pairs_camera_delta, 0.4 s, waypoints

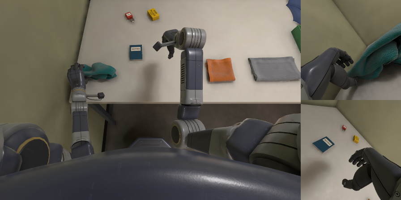R 80 -233 689, -2 28 96, -26 -93 27, 54, tips 15 12 124, 21 81 125, 4 81 125, -13 81 122, -28 84 109. L -356 -148 793, -17 -42 89, 16 88 45, 42, tips 15 -19 124, 21 -76 125, 4 -76 125, -13 -76 122, -27 -78 109. Base. Head 0 69. Camera 720, 0 -36 -93

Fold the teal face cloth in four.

R: position x=+0 y=+0 z=+0 thumb thumb_x=+0 thumb_y=+0 thumb_z=+0 index index_x=+0 index_y=+0 index_z=+0 middle middle_x=+0 middle_y=+0 middle_z=+0 ring ring_x=+0 ring_y=-1 ring_z=+0 little little_x=+0 little_y=+0 little_z=+0 | L: position x=-3 y=-7 z=+10 rotation rx=-23.5 ry=+5.5 rz=-0.8 grip=+2 thumb thumb_x=+0 thumb_y=+3 thumb_z=+0 index index_x=+0 index_y=+0 index_z=+0 middle middle_x=+0 middle_y=+0 middle_z=+0 ring ring_x=+0 ring_y=-1 ring_z=+0 little little_x=+0 little_y=+0 little_z=+0 | base forward=+0 left=+0 turn_left=+0.0
